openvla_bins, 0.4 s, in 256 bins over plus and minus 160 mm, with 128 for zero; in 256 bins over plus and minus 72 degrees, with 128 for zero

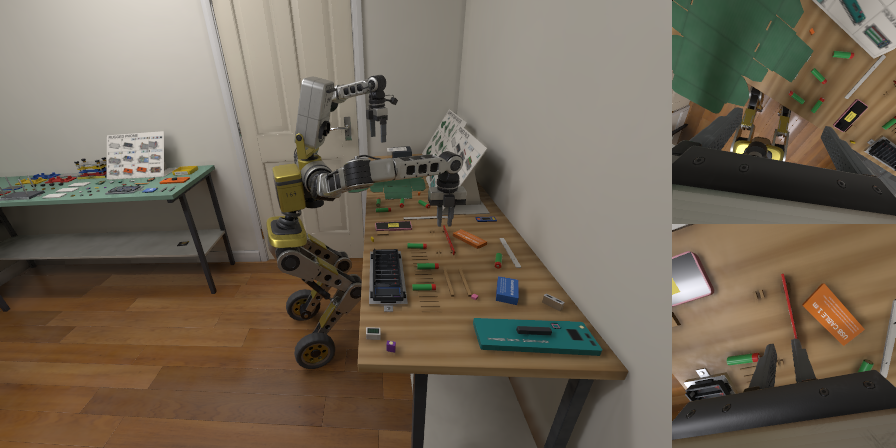R 368 -6 1099, 8 89 46, 99 -2 -13, 22. L 180 -373 1382, 9 88 46, 25 43 -87, 110. Base. Camera 612, -9 -88 -46

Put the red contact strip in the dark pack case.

141 137 140 128 128 128 51 128 128 128 128 128 128 255 128 128 128
